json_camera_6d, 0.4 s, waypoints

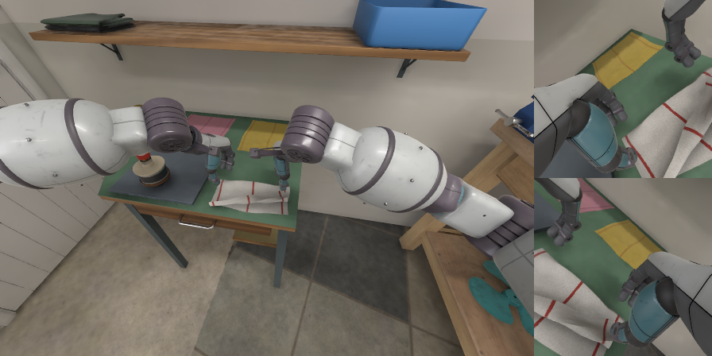R 46 0 595, 0 71 70, -6 -70 71, 39, tips 21 28 153, 30 88 154, 6 89 154. L -144 -17 613, -1 71 71, -32 67 -67, 50, tips 21 -23 153, 30 -93 155, 6 -94 154. Base. Head 2 46. Camera 1238, 0 -70 -72
{"right": {"position": [0.046, 0.000, 0.595], "rotation": [-0.998, 0.040, -0.040, -0.057, -0.699, 0.713], "gripper": 0.039, "thumb": [0.021, 0.028, 0.153], "index": [0.030, 0.088, 0.154], "middle": [0.006, 0.089, 0.154]}, "left": {"position": [-0.144, -0.017, 0.613], "rotation": [0.947, 0.235, -0.218, -0.320, 0.666, -0.673], "gripper": 0.050, "thumb": [0.021, -0.023, 0.153], "index": [0.030, -0.093, 0.155], "middle": [0.006, -0.094, 0.154]}, "base": [0.000, 0.000, 0.000], "head": [0.035, 0.802]}

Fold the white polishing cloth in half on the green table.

{"right": {"position": [0.044, 0.002, 0.598], "rotation": [-0.998, 0.040, -0.040, -0.056, -0.702, 0.710], "gripper": 0.037, "thumb": [0.021, 0.030, 0.153], "index": [0.030, 0.088, 0.154], "middle": [0.006, 0.086, 0.154]}, "left": {"position": [-0.143, -0.016, 0.617], "rotation": [0.944, 0.242, -0.224, -0.329, 0.659, -0.676], "gripper": 0.047, "thumb": [0.021, -0.025, 0.153], "index": [0.030, -0.091, 0.155], "middle": [0.006, -0.093, 0.154]}, "base": [0.000, 0.000, 0.000], "head": [0.034, 0.802]}
